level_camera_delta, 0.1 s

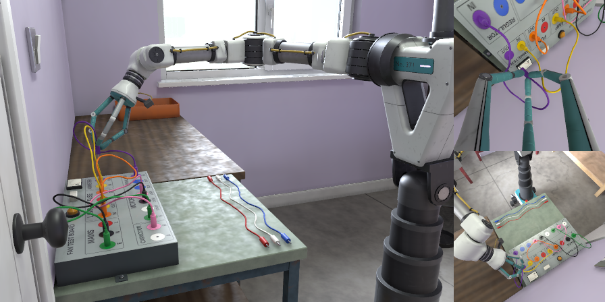R -377 304 1109, -42 76 -49, -50 -65 -57, 10, tips 0 -20 200, 8 0 196, -6 0 196. Base. Camera 474, 0 29 96, 100 1 0

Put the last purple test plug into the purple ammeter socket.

R501532499500500501503t500500500i484499494m516499494 B500500500
